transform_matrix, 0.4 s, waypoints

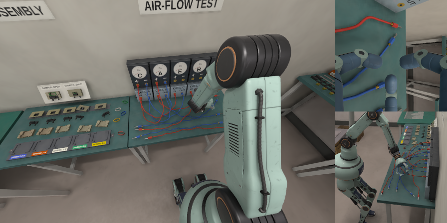R 515 -182 105, 51 -66 -55, -44 -75 49, 28, tips 0 -22 133, 19 11 132, -19 11 132. Base. Head -10 54. Camera 46 197 693, 58 -10 -81, -17 -98 0
matrix: 0.738 -0.439 0.512 0.515 0.011 -0.751 -0.660 -0.182 0.674 0.493 -0.550 0.105; gripper: 0.028; thumb: 0.000 -0.022 0.133; index: 0.019 0.011 0.132; middle: -0.019 0.011 0.132
base: 0.000 0.000 0.000
head: -0.175 0.943

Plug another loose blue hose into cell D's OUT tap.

matrix: 0.653 -0.731 0.200 0.474 -0.436 -0.579 -0.689 -0.230 0.619 0.362 -0.697 0.096; thumb: 0.000 -0.022 0.132
head: -0.177 0.940
